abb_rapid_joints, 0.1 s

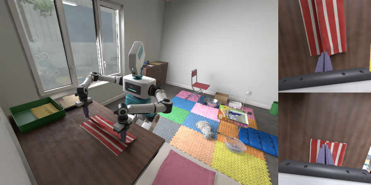R joints 108 32 -109 77 -72 85 -49, 544 -203 827, -2 0 -100, -100 -1 2, 2. L joints 98 41 -93 81 -84 94 -50, 532 255 827, -2 0 -100, -100 -1 2, 2. Torso joints 210. Base. Camera 961 697 1478, -73 -55 -41, -61 79 3
T_ROB_R: MoveAbsJ [107.7,31.6,-109.5,76.8,-72.3,84.9,-48.7], vmax, fine, tool0;
T_ROB_R: g_MoveTo 2.0;
T_ROB_L: MoveAbsJ [97.9,41.5,-92.9,81.1,-83.9,93.9,-50.0], vmax, fine, tool0;
T_ROB_L: g_MoveTo 2.4;
Set_torso [210.2];
Set_base [0.0,0.0,0.0];

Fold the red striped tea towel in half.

T_ROB_R: MoveAbsJ [106.1,29.2,-109.3,71.6,-71.2,86.4,-51.4], vmax, fine, tool0;
T_ROB_R: g_MoveTo 4.4;
T_ROB_L: MoveAbsJ [97.1,38.9,-93.1,75.9,-83.2,95.0,-52.7], vmax, fine, tool0;
T_ROB_L: g_MoveTo 4.5;
